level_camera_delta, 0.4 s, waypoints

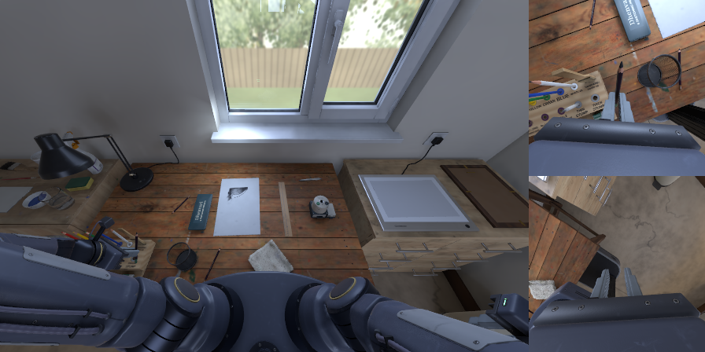R 471 497 -12, 0 100 0, 64 0 -76, 27. L -449 627 188, 15 94 31, 90 -1 -43, 7. Base. Head 0 50. Camera 781, 0 77 64, 100 0 0

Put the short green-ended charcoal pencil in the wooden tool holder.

R500500500500500500500 L347522487527453494493
